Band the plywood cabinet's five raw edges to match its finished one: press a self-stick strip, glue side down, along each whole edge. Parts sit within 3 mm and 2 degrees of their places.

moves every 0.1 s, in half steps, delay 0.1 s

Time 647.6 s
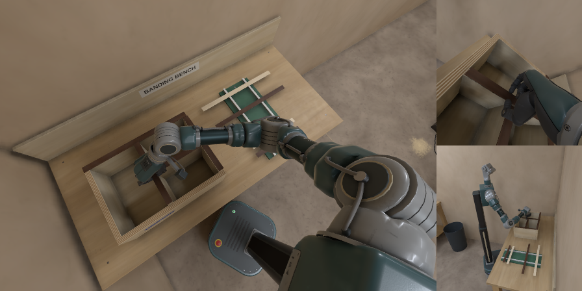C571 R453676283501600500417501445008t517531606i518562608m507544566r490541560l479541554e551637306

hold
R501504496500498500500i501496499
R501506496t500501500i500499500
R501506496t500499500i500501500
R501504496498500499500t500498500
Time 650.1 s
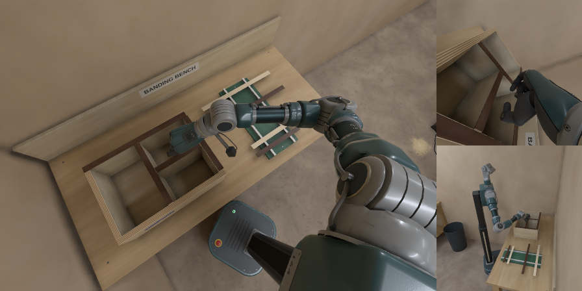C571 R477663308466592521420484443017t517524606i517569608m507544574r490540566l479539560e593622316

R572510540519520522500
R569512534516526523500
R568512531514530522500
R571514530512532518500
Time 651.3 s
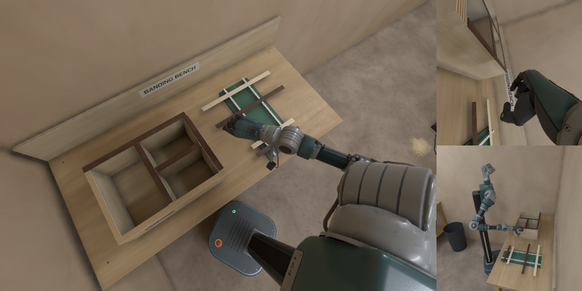C571 R524671331469575559407464496017t517524606i517569608m507544574r490540566l479539560e631623263

R554516512479532498500
R555516510478530497500
R555518510478530497500
R554518509478530497500e477520451
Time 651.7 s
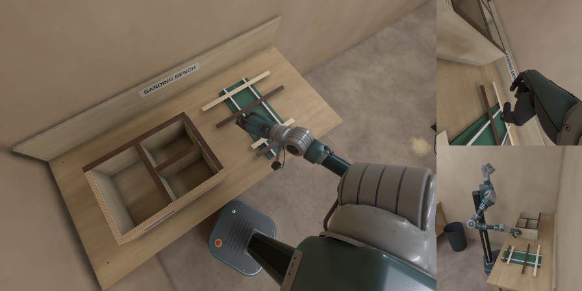C571 R538675333482584551409466524017t517524606i517569608m507544574r490540566l479539560e630626250

R553520507478530497500e477520456
R554520505478530497500
R556522506478530497500
R557524504477530499500
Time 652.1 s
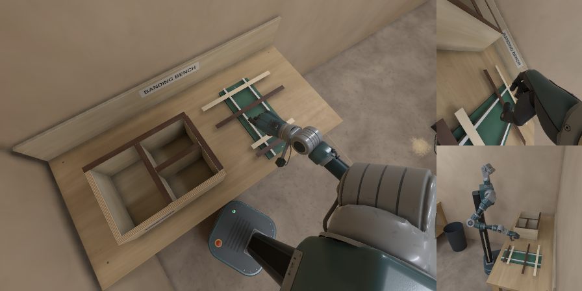C571 R551680335494592539417473549017t517524606i517569608m507544574r490540566l479539560e625629241

R557526502477530499500
R558528500477530499500
R559532498476528501500
R561536495477528502500
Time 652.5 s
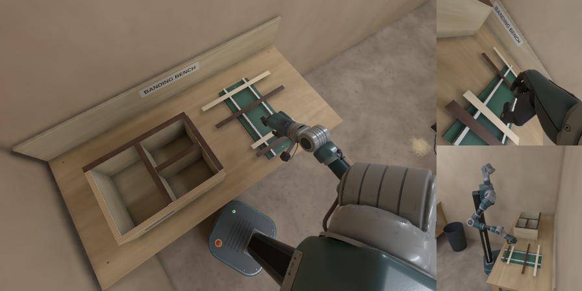C571 R562685335500597525429483568017t517524606i517569608m507544574r490540566l479539560e623631237

R564544494477526502500
R556552492480516501500
R546554492484506499500
R529550493491500499500
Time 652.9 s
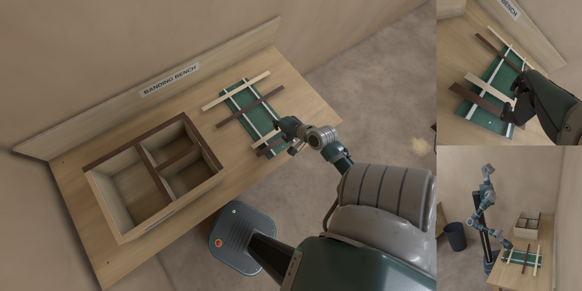C571 R577696333501600505444496583017t517524606i517569608m507544574r490540566l479539560e624630237

R513540494e499502509
R503522495500500500500e493506503
hold
R498500499
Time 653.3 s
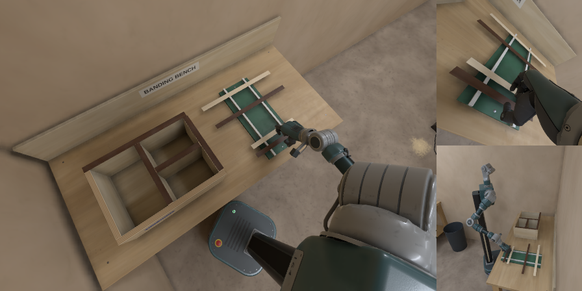C571 R582704332501600501444500583017t517524606i517569608m507544574r490540566l479539560e624629239

hold
R497502501
R493516496497498501500
R488530492
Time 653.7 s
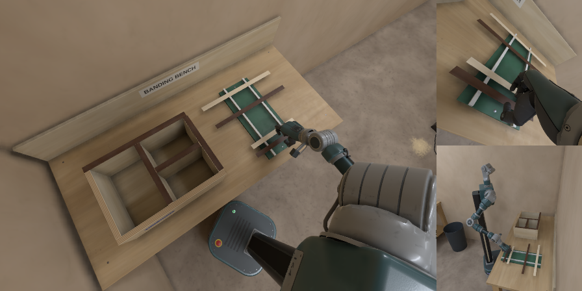C571 R582705332501600501444500583017t517524606i517569608m507544574r490540566l479539560e624629239

R492534494
R494530498
R497518498
hold
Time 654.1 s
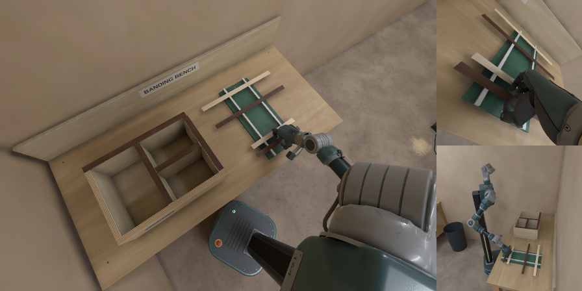C571 R581711332500600500444500583017t517524606i517569608m507544574r490540566l479539560e623631240

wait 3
R497500501
R494500501
hold
Ri500501500
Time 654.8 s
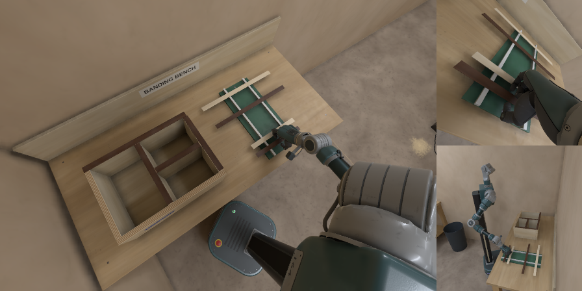C571 R580712332500600500444500583017t517524606i517569608m507544574r490540566l479539560e622632240

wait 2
Rt501505500i501495500
R498500499
Ri501495500
Rt500502500i500495500
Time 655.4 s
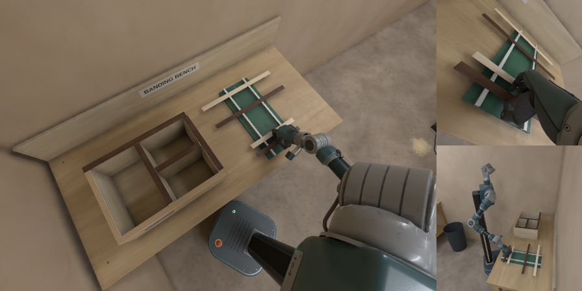C571 R580712332500600500444500583012t517528607i518566608m507544574r490540566l479539560e622632240

Ri500495500
Rt500502500i500495500
Rt500499499i500499499
Rt500502499i500497498m500500498r500500499l500501499
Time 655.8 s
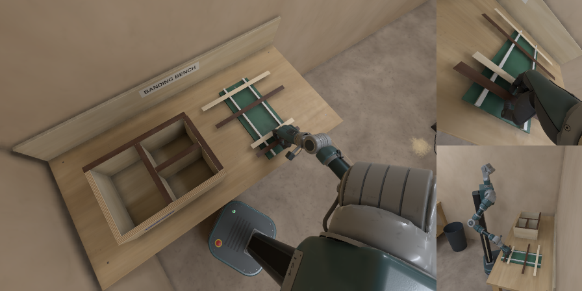C571 R580712332500600500444500583009t517529607i518562608m507544574r490540566l479539560e622632240

Rt500502498i501497498m500500497r500500497l501500497
Rt501504499i501496499m500500497
Rm500500497r500500497l501500497
Rt500503499m500500497r500500497
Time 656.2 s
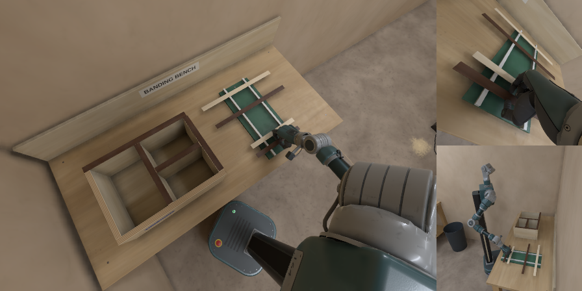C571 R580712332500600500444500583008t518530606i518562608m507544572r490540563l479539557e622632240

Ri500495498m500500497l500501498
Rm500500497r500501498
hold
hold
hold
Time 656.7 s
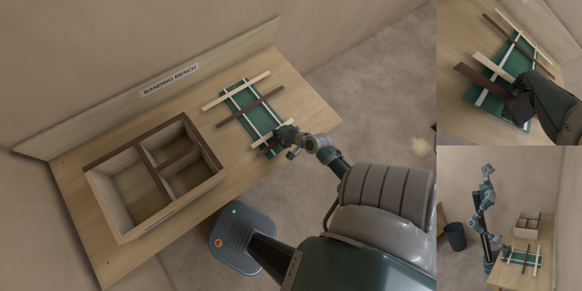C571 R580712332500600500444500583008t517530607i518562608m507544568r490541560l479540555e622632240

R498500499
R498496499
R497482501
R496464499
R491446499500498500500
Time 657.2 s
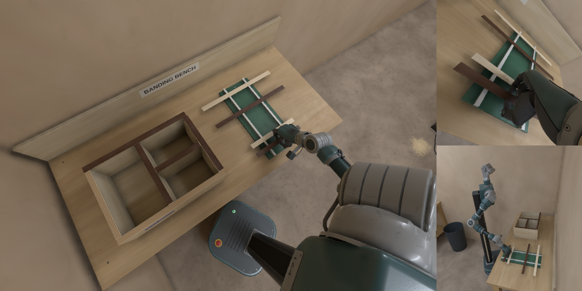C571 R580709332500600500444500583008t518530607i518562608m507544567r490541560l479540555e623631240

R484430499
R471418500500494500500
R455412496499486502500
R440414493499480502500e515488524
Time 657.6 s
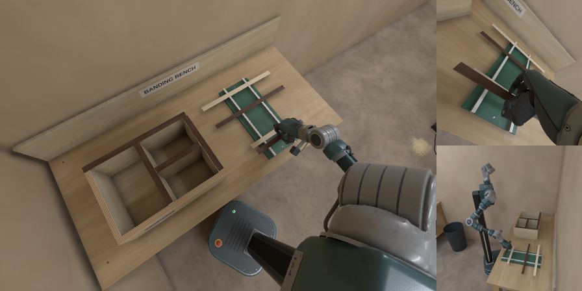C571 R576693331500600500441500580008t518530607i518562608m507544567r490541560l479540555e626628239

R427422490500478500500e508498532
R415432487500476500500
R407442484500474500500
R402452481499474502500
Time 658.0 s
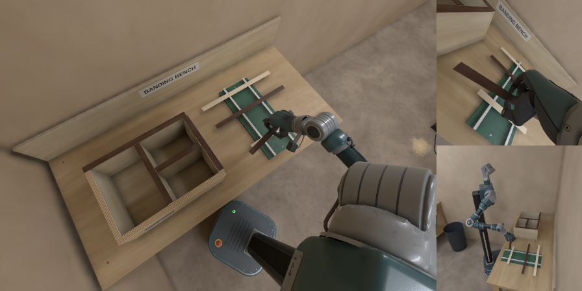C571 R560677329500600500427500569008t518530607i518562608m507544567r490541560l479540555e628626245

R400460477499474502500
R397466475499472502500
R396472472499472502500
R396478469500472500500
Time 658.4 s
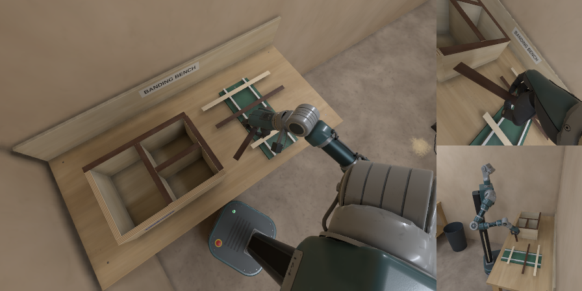C571 R539669324500600500415500553008t518530607i518562608m507544567r490541560l479540555e625631258

R397480467500470500500
R395482466499470502500
R396486465499470502500
R397490460501468503500
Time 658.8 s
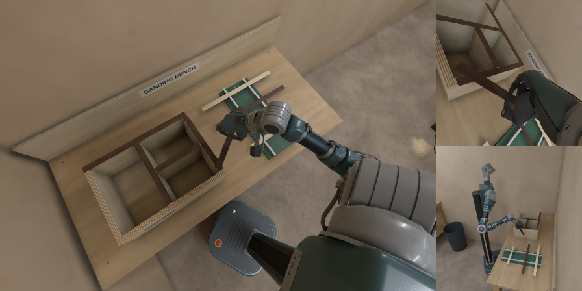C571 R516665317500600500406500533008t518530607i518562608m507544567r490541560l479540555e614637275

R398492458501468503500e421524558
R399492457499470502500e412524549
R399494457499470502500e409520543
R400496455499468502500e407516534
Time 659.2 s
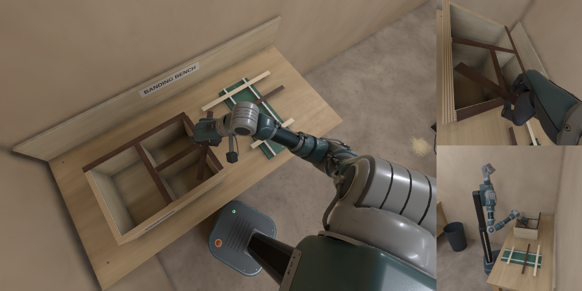C571 R497663310500600500401500513008t518530607i518562608m507544567r490541560l479540555e596642289

R401498454499470502500
R403500450501470503500
R403500447501470503500
R405500449501472503500
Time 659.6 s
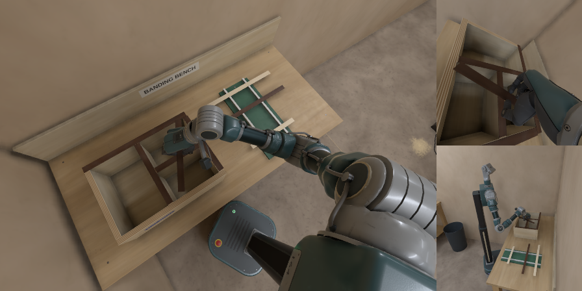C571 R475663300500600500400500490008t518530607i518562608m507544567r490541560l479540555e575645295

R406502447501472503500
R407504445499472502500
R408504444499474502500e403492483
R408504444501476503500e405490477
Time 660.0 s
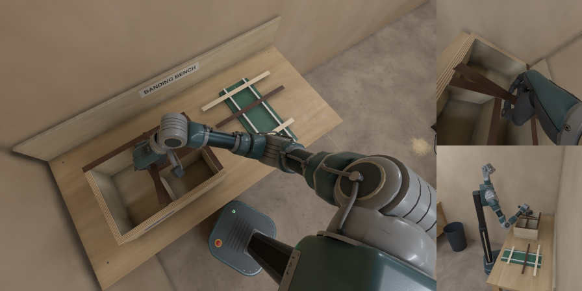C571 R452664288500600500406500467008t518530607i518562608m507544567r490541560l479540555e553645295

R410506440502476501500e407484477
R411508439502476501500e411472489
R412508437501478503500e416456507
R416510439501484503500e418452501
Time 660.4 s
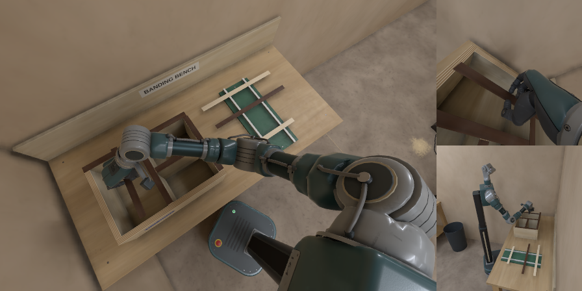C571 R434666278500600500412500452008t518530607i518562608m507544567r490541560l479540555e532641291

R417512440501490503500e418460475
R425512440
R434512444
R451512455
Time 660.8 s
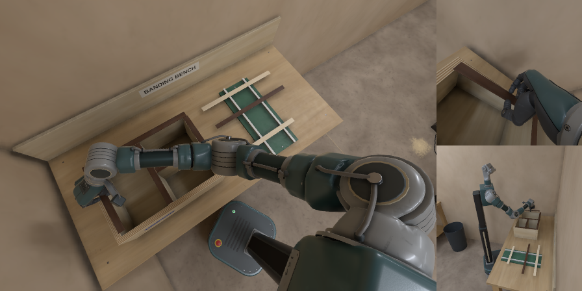C571 R415668265499600500417500444008t518530607i518562608m507544567r490541560l479540555e515632287

R466514468500500500500
R480512479
R492504490
R499500497
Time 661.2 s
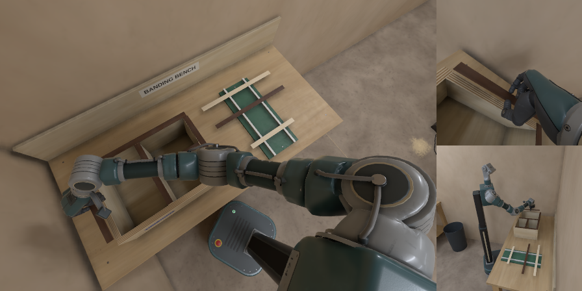C571 R406672258500600500417500444008t518530607i518562608m507544567r490541560l479540555e507628280

hold
hold
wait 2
R505498496
hold
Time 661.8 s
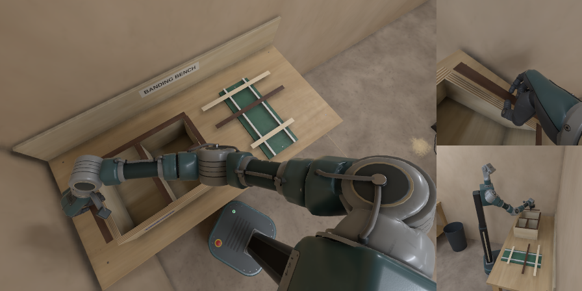C571 R406672258499600500417499444008t518530607i518562608m507544567r490541560l479540555e507628280

hold
hold
R506502502
R511506505498502499500
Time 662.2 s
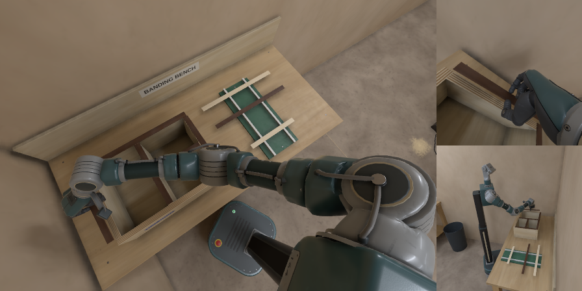C571 R407671258499600500417499444008t518530607i518562608m507544567r490541560l479540555e507628280

R513508506498502496500
R511506505
R511508505499500497500
R509510504
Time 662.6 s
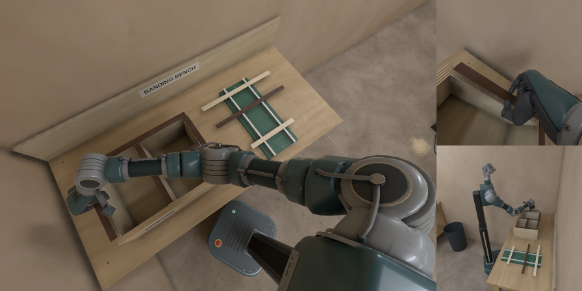C571 R409673259501600499416500445008t518530607i518562608m507544567r490541560l479540555e509629281

R506512502
R504512501
R503510499
R501506498
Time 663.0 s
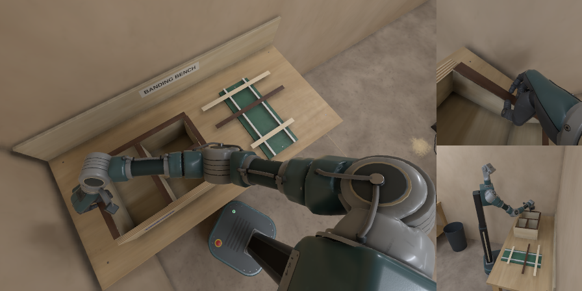C571 R410676260502600498416501445008t518530607i518562608m507544567r490541560l479540555e510630281

R501502496
hold
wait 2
R501500498t500502499i501498499
R501502498t499500500i500499500
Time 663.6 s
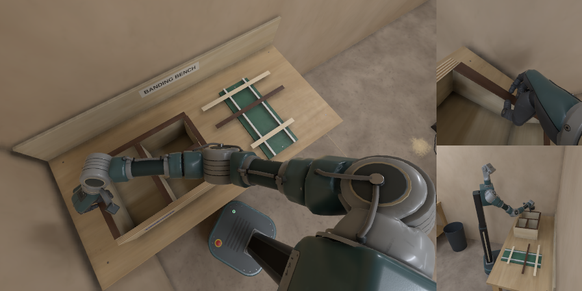C571 R410677260502600499416501445008t518530607i518562608m507544567r490541560l479540555e510630281

R501504498t500499500i500501500
R502504497t500498500i499502500
Rt500497500i499503500
Rt500495500i499506500m500500502r500500501l500500501
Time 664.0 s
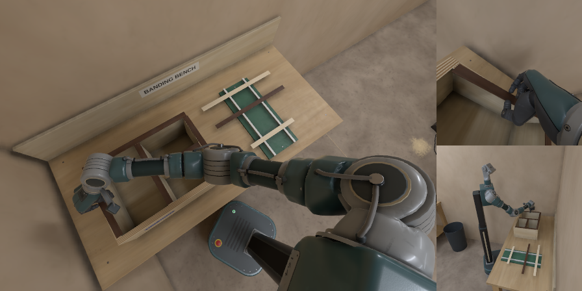C571 R410677260502600499416501445009t517529607i518563608m507544567r490541560l479540555e510630281

Rm500500504r500500502l500500502
Rm500500505r500499504l500499503
Ri500502499m500500505r500499504
Rt500500499r500500502l500499502
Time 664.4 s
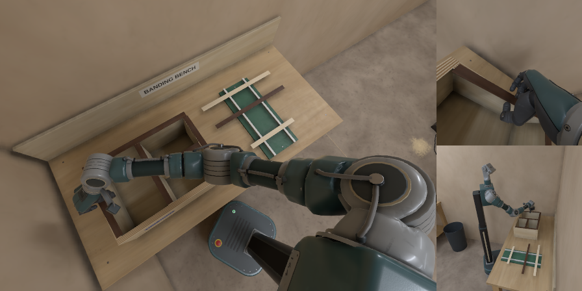C571 R410678260502600499416501445017t517524607i517568608m507544571r490540563l479539557e510630281

Rt500498499i500502499r500500502l500500502
R501490498t499497500i499503500
R503482495
R513482480i500502500
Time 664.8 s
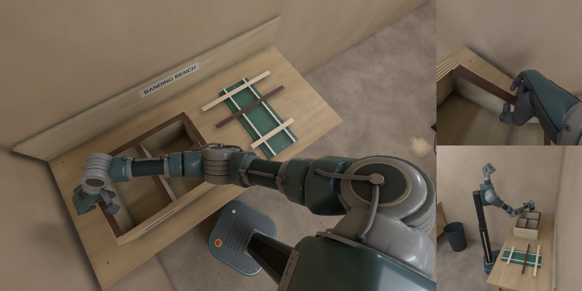C571 R410676260502600499416501445021t517522606i517571607m507544574r490540566l478539559e510630281

R527488460
R538492446
R543496439502500501500
R540500440
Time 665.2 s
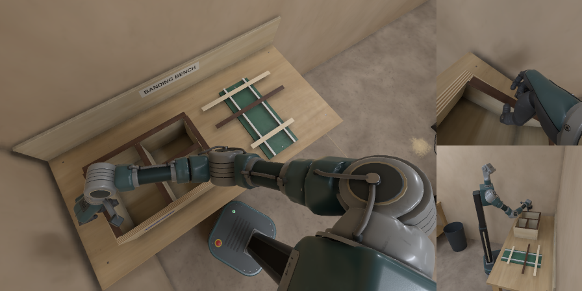C571 R416674252502600499416501445022t516521607i517572607m507544574r490540566l478539559e514634280

R535500447
R529502457500498500500
R521506468
R512512482
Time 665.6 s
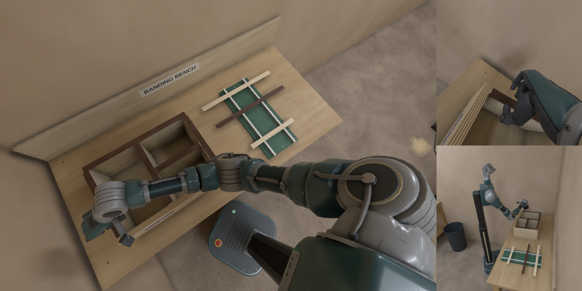C571 R423674242501600500417501445022t516521607i517572607m507544574r490540566l478539559e519639277

R506518492
R502518497
R501512498
R498506496
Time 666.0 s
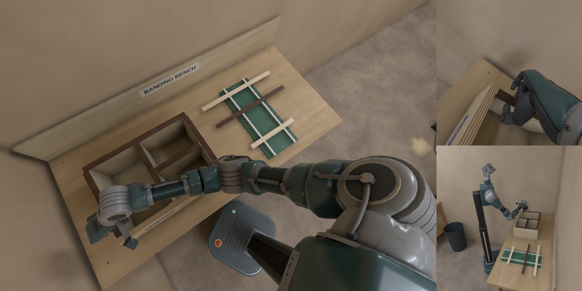C571 R424678240501600500417501445022t516521607i517572607m507544574r490540566l478539559e521640276

R496502495
R494498494
R494498494
R496500495
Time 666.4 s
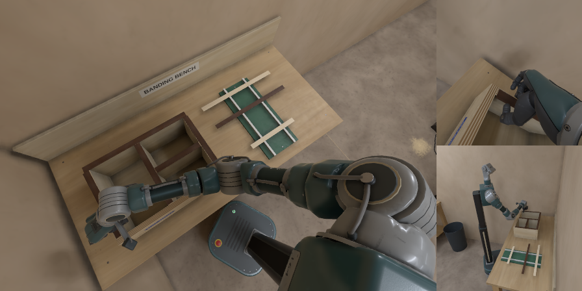C571 R423679240501600500417501445022t516521607i517572607m507544574r490540566l478539559e520640276

R498500496
hold
hold
R504498498
R506498499
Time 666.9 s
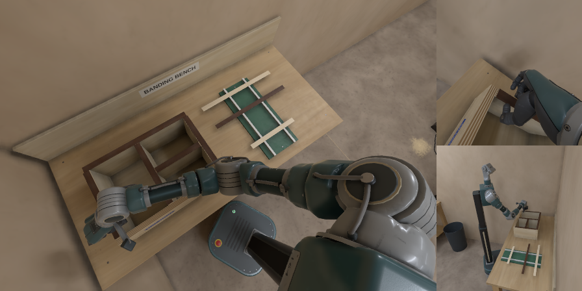C571 R422679239501600500417501445022t516521607i517572607m507544574r490540566l478539559e519640275

R504500501
hold
hold
hold
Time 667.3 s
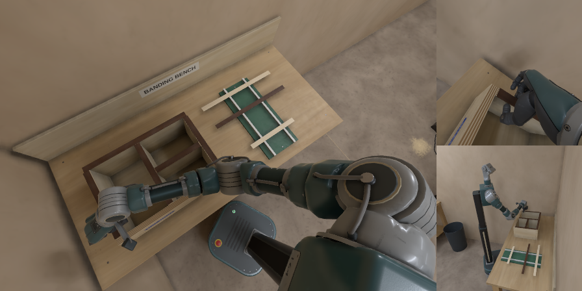C571 R423679240501600500417501445022t516521607i517572607m507544574r490540566l478539559e520640275

R501484498i500499500
R499472502502500501500
R488476518503500502500
R475488538505500503500
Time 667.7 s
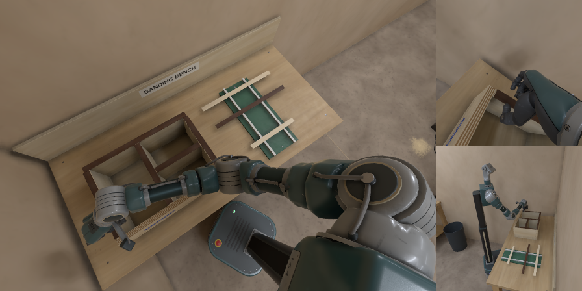C571 R422675240500600500417501445022t516521607i517572607m507544574r490540566l478539559e519639276

R463496559508500506500
R455498571512500508500
R452500576513500509500
R451500578515500510500
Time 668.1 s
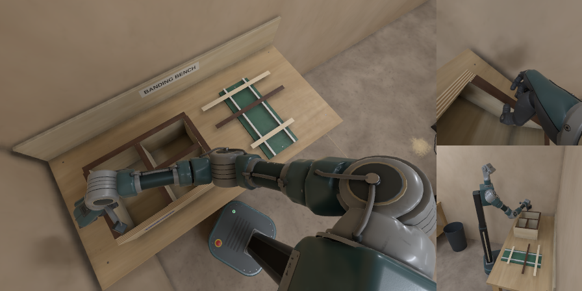C571 R415674252497600506417501445022t516521607i517572607m507544574r490540566l478539559e515635280

R448500578515500510500
R449500577515500510500
R455502568513500509500
R463502559510500507500
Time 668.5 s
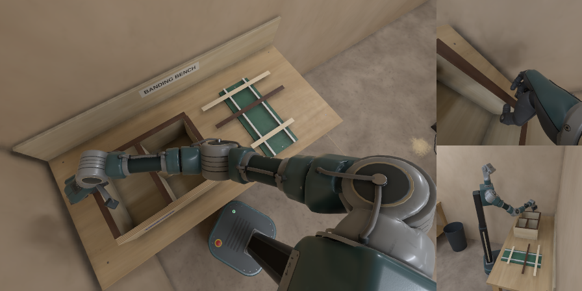C571 R402674272490598517417501445022t516521607i517572607m507544574r490540566l478539559e508628283

R472502546508500506500
R479504532
R490512515503500502500
R499516502
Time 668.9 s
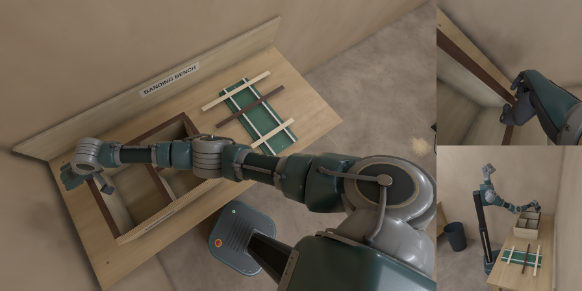C571 R396675282487597521417501445022t516521607i517572607m507544574r490540566l478539559e503622284

R502518497
R502512497
R504506498
R507502500
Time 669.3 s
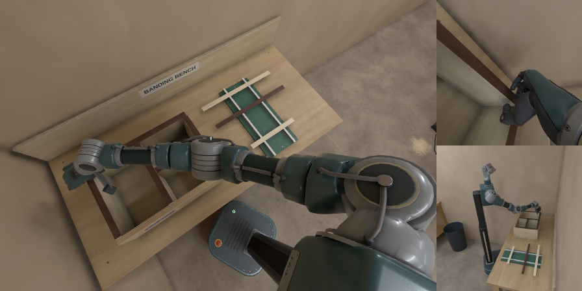C571 R396678282486597522417501445022t516521607i517572607m507544574r490540566l478539559e502622283

R508498503
R508498503
R507498500
hold
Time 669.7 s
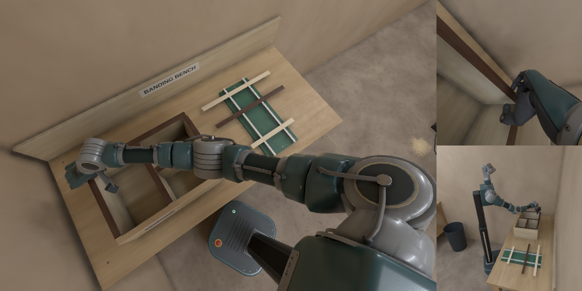C571 R397679283486597522417501445022t516521607i517572607m507544574r490540566l478539559e504623283

hold
hold
R499498494
hold
R499498494
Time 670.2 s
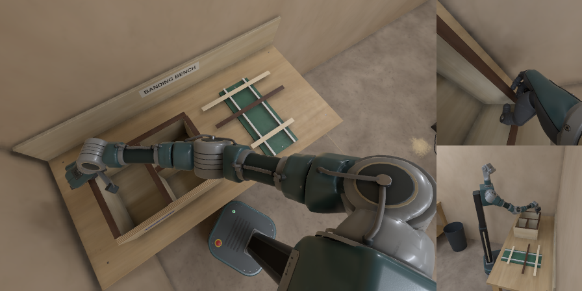C571 R397679283486597522417501445022t516521607i517572607m507544574r490540566l478539559e504623284

hold
R501498498
hold
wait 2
R502490497t500501499
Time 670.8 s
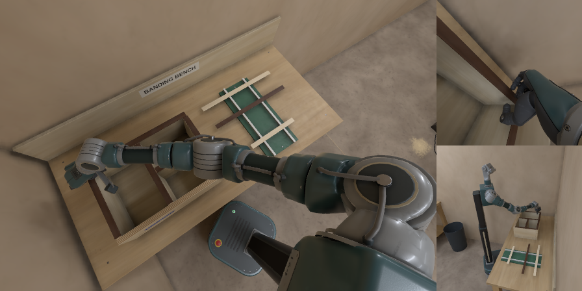C571 R397679283486597522417501445022t516521607i517572607m507544574r490540566l478539559e503622283

R502480497t500504499i500497500m500500499r500500499l501500499
R504466498t500503500i500498501m500500501r499500500l501500500
R504452501t500501500i500499500
R510436507500502507500t501503499i501497499m500500499r500500499l500500499
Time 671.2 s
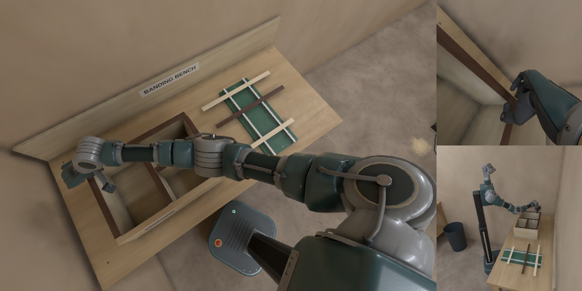C571 R397673283486597522417501445018t516524606i517570608m507544574r490540565l479539559e504622285

R517422514502504516500t500499500i500499500m499500500r500500501l500500501
R533418529502510523500t500501499i500497499m500500499r500500499l500500499
R548422544501516527500t500500501i500501501m500500501r500500501l500500501
R560438554500520529500
